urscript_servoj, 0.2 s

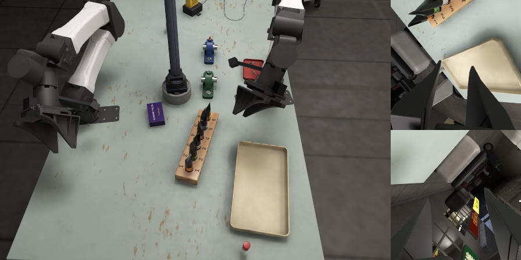R joints -26 -68 155 32 66 26, 271 -307 137, 90 1 -43, 26 79 56, 75. L joints 22 -48 138 49 78 48, 220 162 144, 52 -44 -74, -18 79 -59, 40. Camera 722 -33 771, -59 8 -81, 13 99 1
servoj([-0.4509, -1.1893, 2.7033, 0.5500, 1.1600, 0.4558]) # right
rq_move(0) # right
servoj([0.3851, -0.8408, 2.4160, 0.8485, 1.3602, 0.8309]) # left
rq_move(119) # left

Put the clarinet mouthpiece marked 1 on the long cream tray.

servoj([0.6857, -0.7496, 2.3293, 0.8830, 1.6069, 0.8228]) # left
